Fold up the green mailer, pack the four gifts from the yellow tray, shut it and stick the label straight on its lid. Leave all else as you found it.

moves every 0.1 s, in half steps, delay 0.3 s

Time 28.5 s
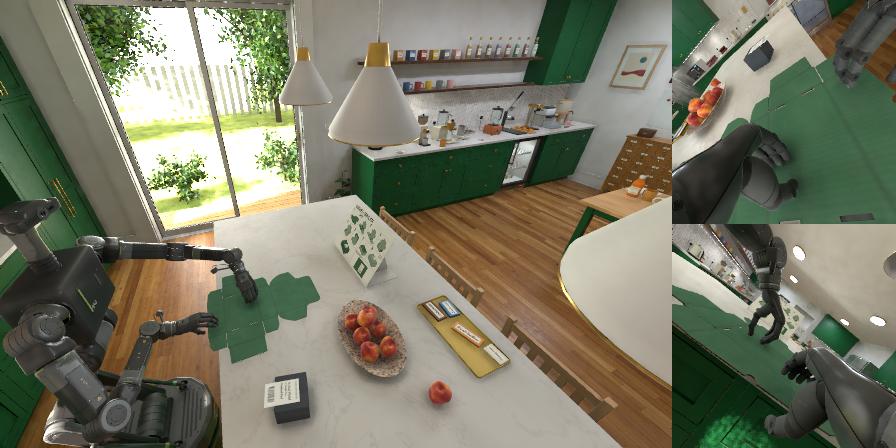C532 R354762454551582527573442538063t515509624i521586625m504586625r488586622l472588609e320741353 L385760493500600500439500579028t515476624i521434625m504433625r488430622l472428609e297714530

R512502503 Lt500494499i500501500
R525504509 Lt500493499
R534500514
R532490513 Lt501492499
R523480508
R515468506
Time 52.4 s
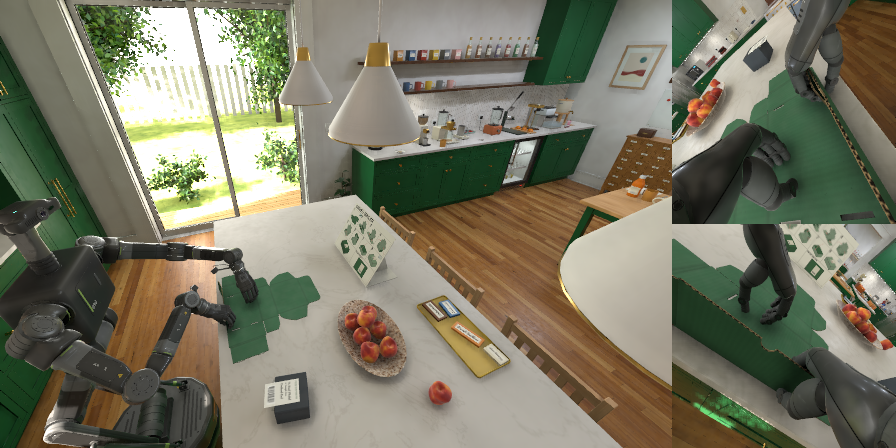C532 R371760457498600498592502538003t515546622i521565624m505563625r488563621l473566609e338731372 L385760493500600500439500580027t515475623i521434624m504433624r488430622l472428609e298714530

Lt500495500m500499501
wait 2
R515498513t503516493i500493498m500493497r500498500 Li500500501m500499500
R523498521t500500499i500499500m500499500r500500501 Lt500496500i500499501
R525498523t500500499i500502500m500502500r500502500l500501500 Lt500498500
R522500519501500498500t502502499i500504500m500503500r500503500l500502500 Li500498500m500499500
R516500511502500494500t504505498i500504500m500504500r500503500l500503500 Lt501499500i501497500
R512498508506500487500t505507498i500504500m500504500r500503500l500504500 Lt501500501
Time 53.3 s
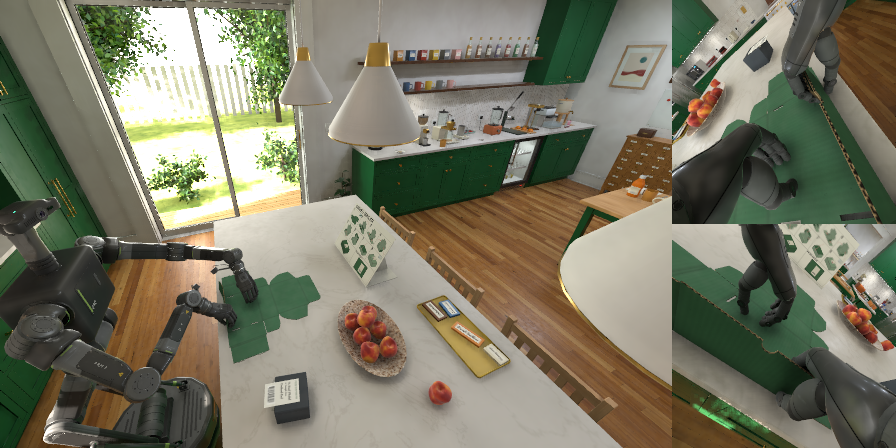C532 R372760459498600498592502538008t512540623i521563623m504561624r488562621l473566609e339730374 L385760493501600501439500579027t515475624i520434625m504432625r488430622l472428609e298714530

R511494505510500478500t506496499i500510502m500509501r500509500l500508500 Lt501498501i500498501
R509484505512500470500t507487499i500516502m500513501r500514500l500512500 Lt501494499i500501500m500501500
R507470506514498466500t508479498i500520501m500517500r500516501l500516500 Lt501493499
R503458503514498466500t506476498i500517500m500514500r500515500 Lt501494499
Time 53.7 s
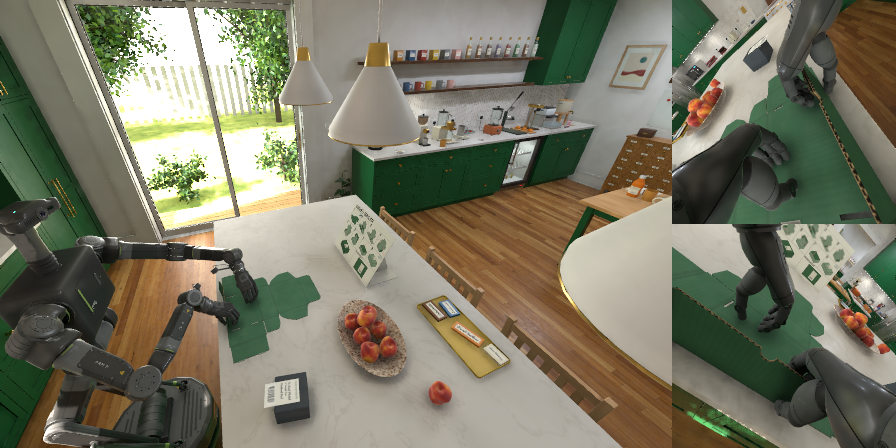C532 R374759460503600500592497538022t510531624i521569624m504566625r488566621l473570609e339730375 L385760493501600501439500579028t515475623i521433624m504431625r488430622l472428609e298714530

R502452501514500466500t501484500i500509500m500508500r500508500l501505500e496500478
R500452500515500469500t498496501i500502500l500502500e497498481 Lt501495499
R507462504511500476500t497503501i500497500 Lt501495500i500500501
R513476506506500487500i500496500
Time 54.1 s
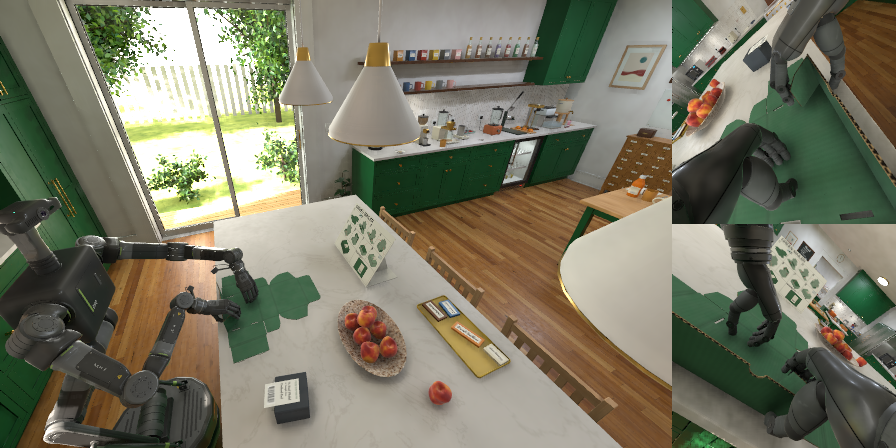C532 R376753461524597509589474537066t518507623i521591625m504585625r488584622l472587610e337732371 L385760493500600500439500580027t515475623i521433624m504432625r488430622l472428609e298714530

R515488506i500496500 Lt501494499i500501500
R511492505t499503501i500496500 Lt501494499
Lt501496500i500499500m500499500
R501498498 Lt501497500
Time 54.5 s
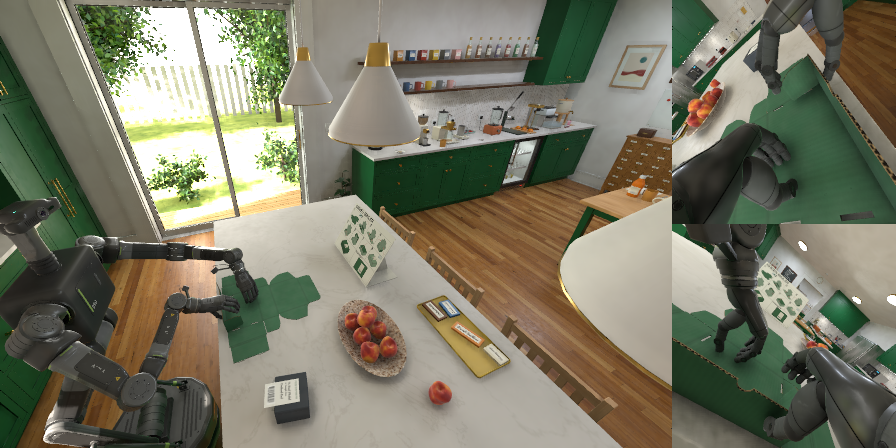C532 R377746462538591515584460535067t516506624i521589625m504586625r488586622l472588610e337731369 L385760493501600500439500580027t515475624i521434625m504432624r488430622l472428609e298714530

R491496493499500504500t499504500 Lt501495500
R486490492496500507500 Lt501494499i500501500
R491472495494500515500t500502500 Lt501493499m500501500
R506456500492500521500t501499500
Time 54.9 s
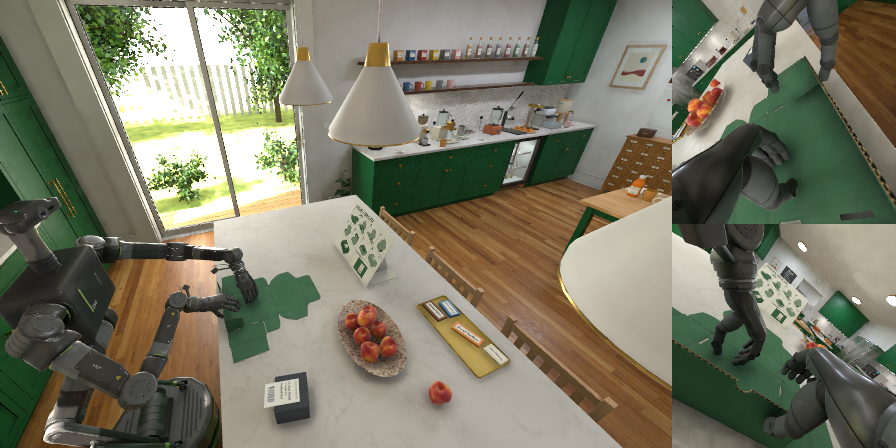C532 R377745462538591515584460535064t515507625i521586625m504586625r488586622l472588610e337731369 L385760493500600500439500580028t515475623i521433624m504432624r488430622l472428609e298714530

R546464490498498520500 Li500502500
R584486476505496518500
R608504464510496515500
R612508463513496514500e511472460
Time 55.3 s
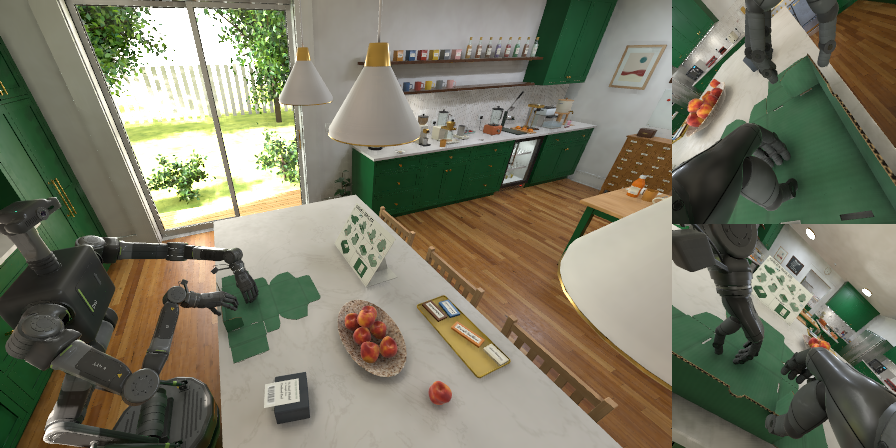C532 R376740461528595511588469537062t515509625i521586625m504586625r488586622l472588610e340729371 L385760493500600500439500580027t515475623i521433624m504432624r488430622l472428609e298714530

R614508463513498514500 Lt501494499i500501500
R614510465513498512500
R611516469516496509500 Lt501494500
R608526470517496505500
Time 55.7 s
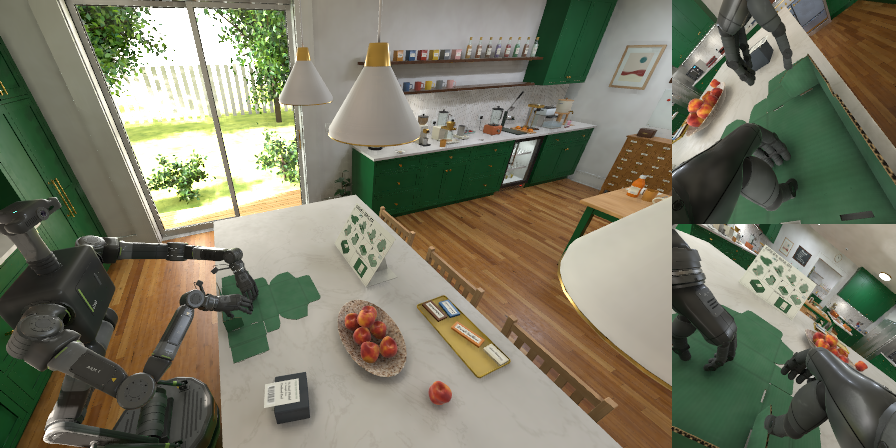C532 R395740455518597518590476537063t516508625i521586625m504586625r488586622l472588610e342724365 L385760493500600500439500580027t515475623i521434624m504432624r488430622l472428609e298714530

R607540474519496499500 Lt501493499
R603550479520496495500
R598558484523494492500 Lt501495499
R591558486522496489500 Lt501495500i500500501
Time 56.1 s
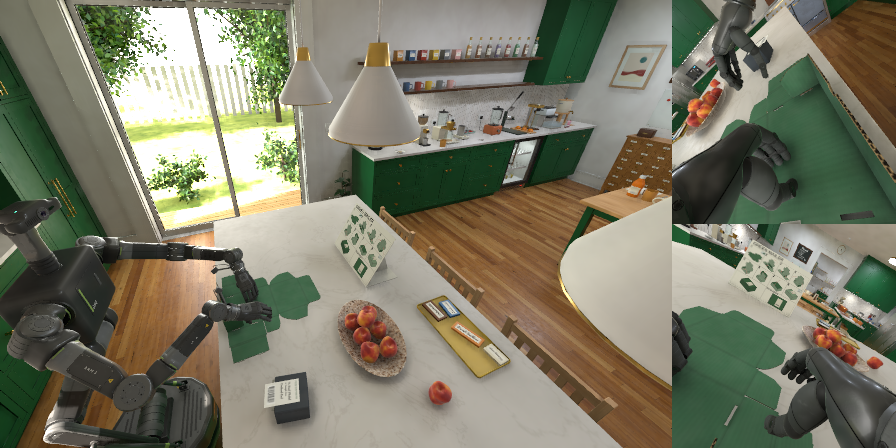C532 R415743449511595528590478537063t516508625i521586625m504586625r488586622l472588610e344720363 L385760493500600500439500580027t515475623i521434624m504433624r488430622l472428609e298714530

R563540491515498492500
R528518495 Lt501493499i499501500
R506504500 Lt501493499i499500500
Lt500495500i500499501m500499501
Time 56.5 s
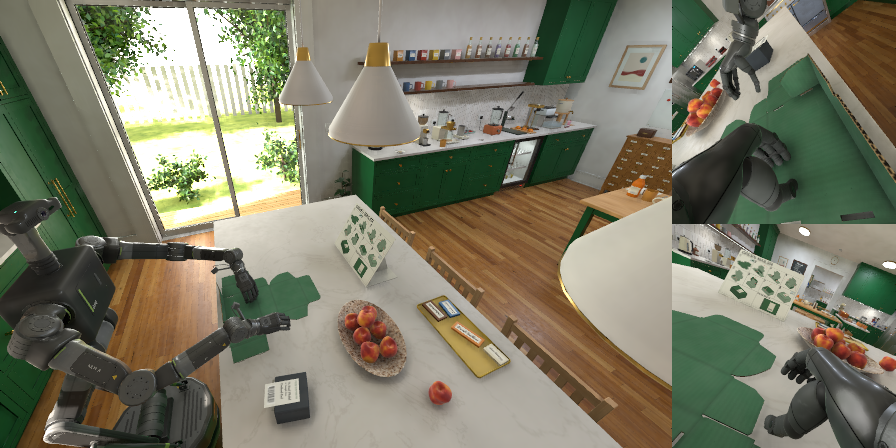C532 R433753446514590541588469537063t516508625i521586625m504586625r488586622l472588610e345720367 L385760493500600500439500580027t515476623i521434624m504433624r488430622l472428609e298714530

Lt501496500i500498500
Lt501497500
Lt501498500i500498500m500499500
Li500498501
R499500502 Lt501496500i500500501
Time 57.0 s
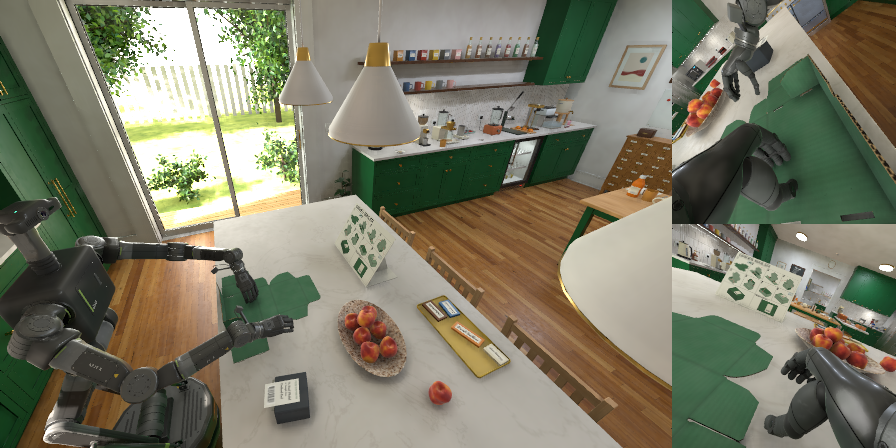C532 R435754446515589542587468536063t516508625i521586625m504586625r488586622l472588610e345720369 L385760493500600500439500580028t515476624i521434624m504432625r488430622l472428609e298714530

Lt501493499i500501500
R499500502
Lt501493499
hold
R501508502
R503518505
R502528507 Lt501492499m500501500
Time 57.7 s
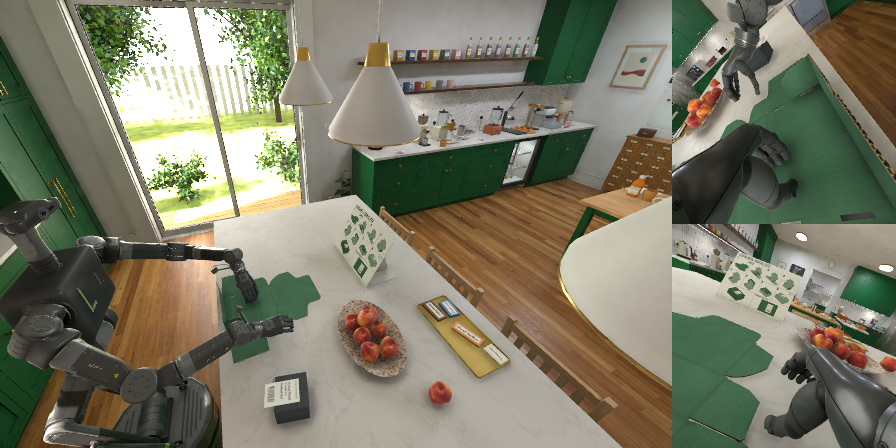C532 R435754446515589542587468536063t516508625i521586625m504586625r488586622l472588610e345720368 L385760493500600500439500580028t515476623i521434624m504432625r488430622l472428609e298714530

R502532507500498500500
R501528511
R496526515t499500500
R494526521
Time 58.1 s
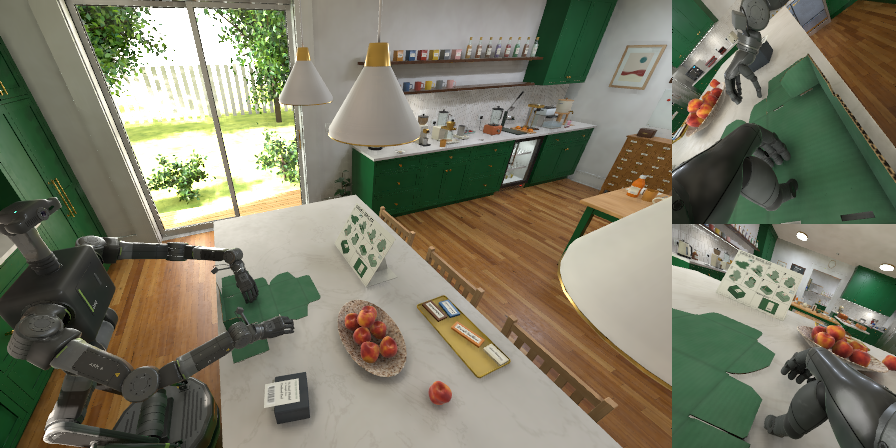C532 R435757447515589542587468536063t516508625i521586625m504586625r488586622l472588610e345721370 L385760493500600500439500580028t515476623i521434624m504432625r488430622l472428609e298714530

R493526525 Lt501495499
R493528525 Lt501495500i500500501m500499500
Rt505499500 Lt501496500
R496520513t506498501
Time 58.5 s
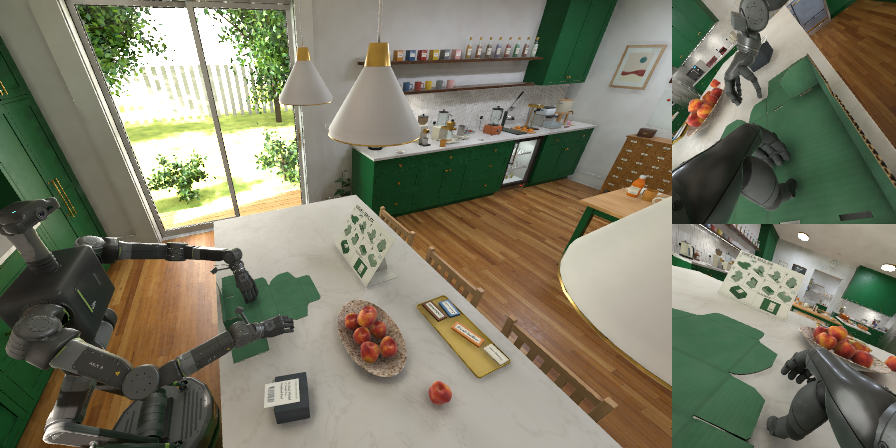C532 R435757448515589542587468537063t511508624i521586625m504586625r488586622l472588610e345721371 L385760493501600501439500579027t514475623i521433624m504433624r488430622l472428609e298714530

R497506512t507497501
R498490516t508496501 Lt501497500i500498500
R498474516t506495500e504494495 Lt501498500
R494460523t506495500e505490497 Lm500499500
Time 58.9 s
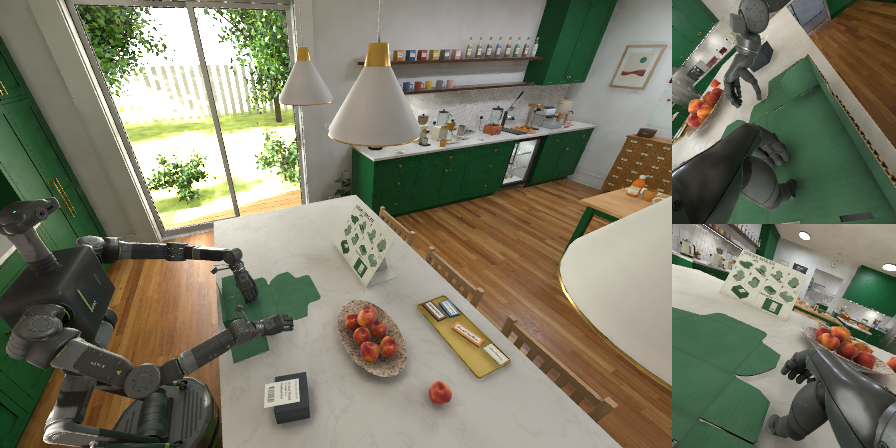C532 R434758450515590542587468538060t512512624i521586625m504586625r488586622l472588610e345721372 L385760493501600500439500579028t514476624i521434625m504432625r488430622l472428609e298714530

R488454530t508496500e505490504 Lt501497500
R484454543e504492514 Lt501492499i500500501m500501500
R478458556t512497501 Lt501489498i500502500
R472468569t514497501 Lt501488498m500502500
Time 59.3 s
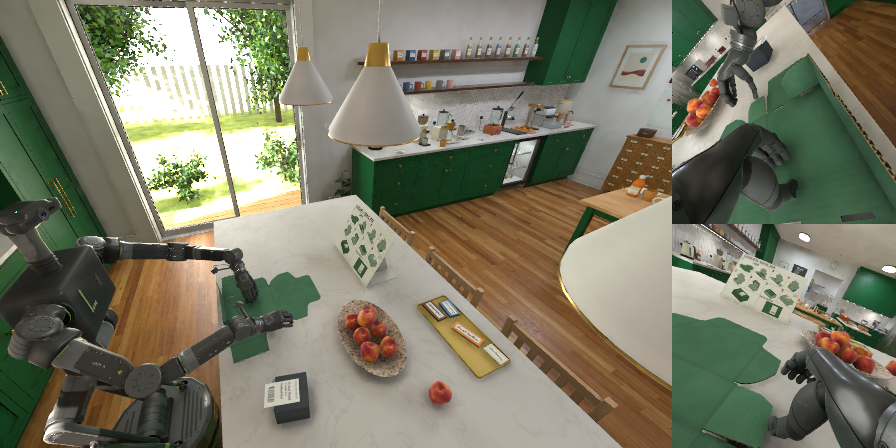C532 R434753452515590542587468538062t511509624i521586625m504586625r488586622l472588610e346720372 L385760493500600501439500580028t515476623i521434624m504432624r488430622l472428609e298714530

R468482578t518498501 Lt501489498m500501500
R464506583t522498501 Lt501491499i500501500
R464536583t524499501 Lt501493499i500499500m500499500
R470568577t519498501 Lt502495500
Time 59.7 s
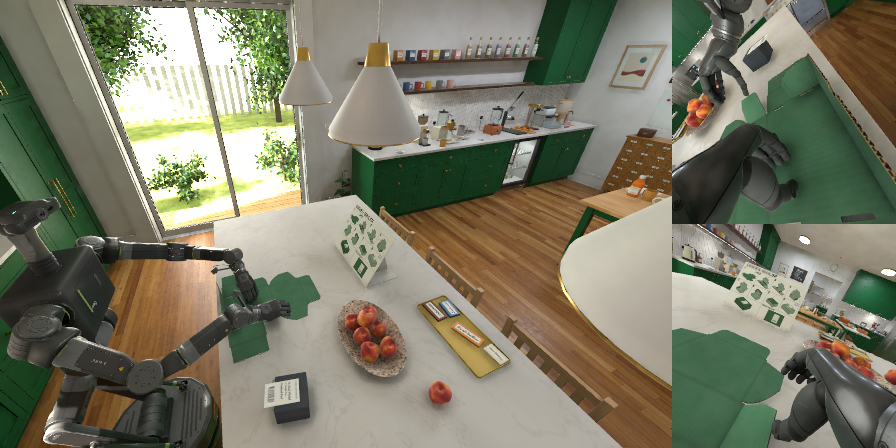C532 R431743459516590541587467538064t504507623i521586625m504586625r488586622l472588610e347718375 L385760493500600501439500580027t514476624i521435624m504433624r488430622l472428609e298714530

R482568557t504495500 Lt502498501i500499501m500498501
R483552545t501498500 Li500499501
R483554537t498499500 Lt500498500
R488546528t496500500 Lt500498500
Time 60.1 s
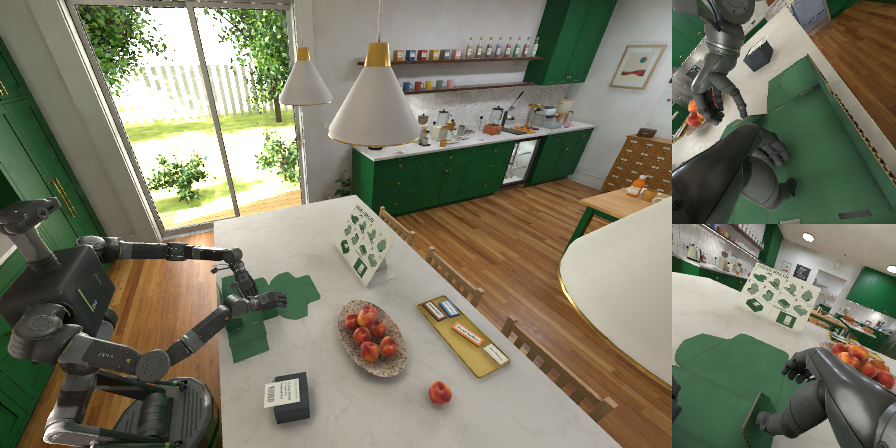C532 R424748474514590542587469538065t528507624i521586625m504586625r488586622l472588610e346720384 L385760494500600500439500580026t515474623i521434624m504433624r488430622l472428609e297714530

Rt495501501 Lt500499500
R501506498t494501501 Lt500500501i500497501
R510482486t492500501
R520456466t491499500 Li500496501
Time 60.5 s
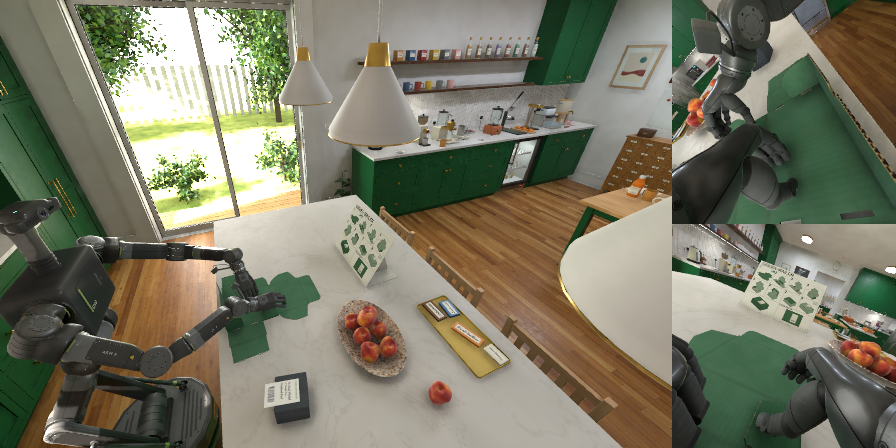C532 R422756480515589543587468537065t526506624i521586625m504586625r488586622l472588610e343724390 L385760494501600501439500580026t515475624i521435624m504433625r488430622l472428609e298714530

R530432444t490500499e520472450 Lt500501501
R525436424t492500499e518474435
R517456409t497500500e508484421 Lm500498501
R502482397502502501500t501500500e493502407
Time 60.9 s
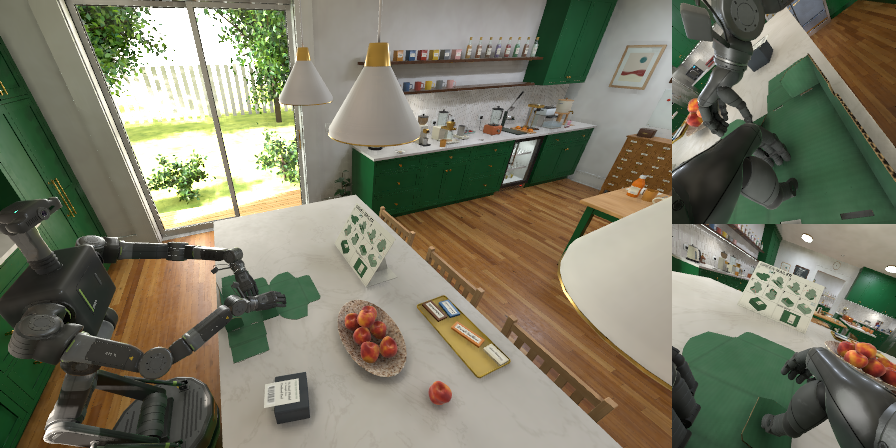C532 R423751476515589542587468537063t518508625i521586625m504586625r488586622l472588610e344723388 L385760494500600500439500580026t515475624i521435625m504432625r488430622l472428609e298714530

R490506387 Lm500498500
R479524382501502502500
R477528381501502502500t501500500
R477530383504502501500
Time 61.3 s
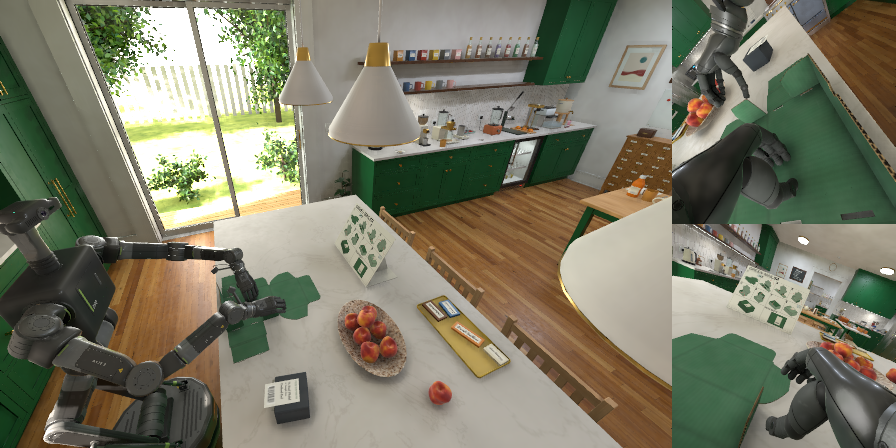C532 R426743459516589543587467536063t514508624i521586625m504586625r488586622l472588610e346720373 L385760494500600501439500580026t515475624i521435625m504432625r488430622l472428609e298714530

R477530383504502501500
R476530385502502501500
R477528383501502502500
R480524407501502502500 Lt500501500
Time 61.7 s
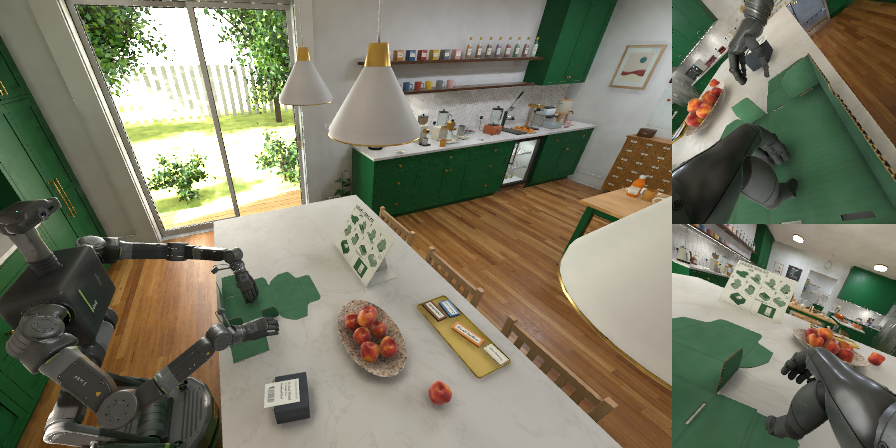C532 R421749436516588544588467534063t515508624i521586625m504586625r488586622l472588610e339722353 L385760493500600501439500580028t515475624i520435625m504431625r488430622l472428609e298714530

R489512449
hold
Lt500498501
Lt501494500i501498501m500501501
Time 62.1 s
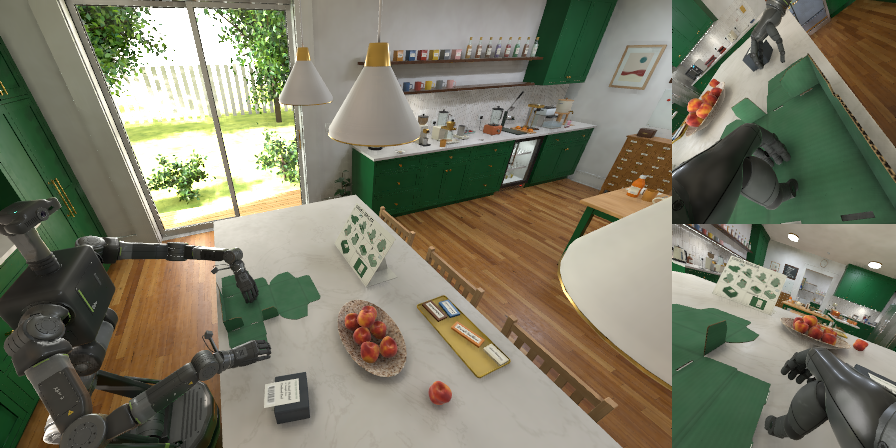C532 R417753415516588545589467532063t515508624i521586625m504586625r488586622l472588610e329720335 L385760493500600501439499580028t515476624i520435624m504431625r488430622l472428609e298714530

R501504502 Lt501492499i501499500m500501500
R501514502 Lt500494499
R501524504 Lt500496499i500498500
R500532506 Lt500497500
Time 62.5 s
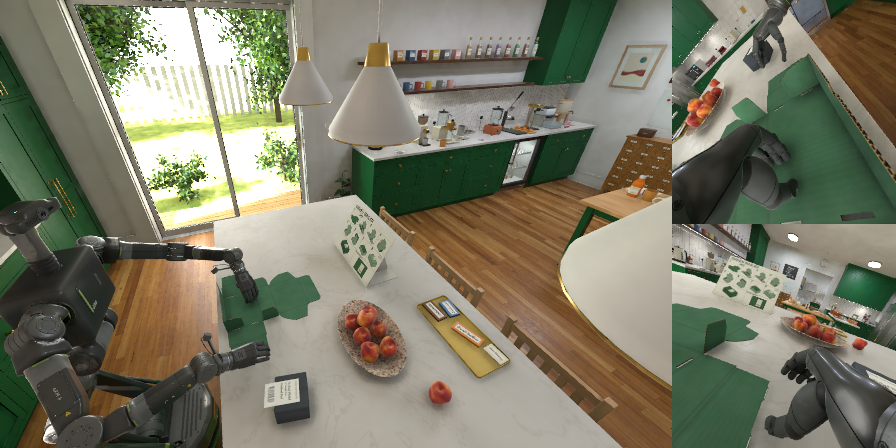C532 R416754415516588545589467532063t515508624i521586625m504586625r488586622l472588610e329719334 L385760493500600501439500580028t515475624i521435625m504431625r488430622l472428609e298714530

R500532508
R497522512 Lt501494499i500500501
R493520519 Lt501493499
R493520525
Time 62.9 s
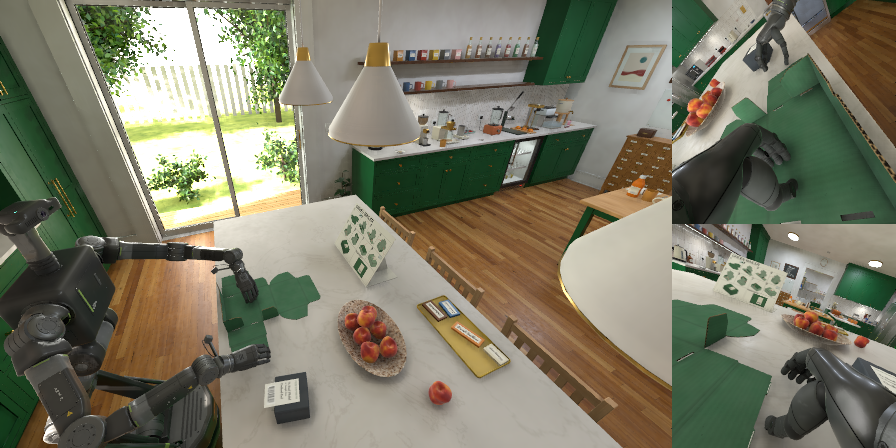C532 R416758415516588545589467532063t515508624i521586625m504586625r488586622l472588610e328720335 L385760493500600501439500580028t515476623i521434624m504432624r488430622l472428609e298714530

R492520529 Lt501494499
R494520523t503496501 Lt501495500i500499500
R496518515t504495501 Lt501496500i500498500
R499508510t504493501 Lt501497500m500499500
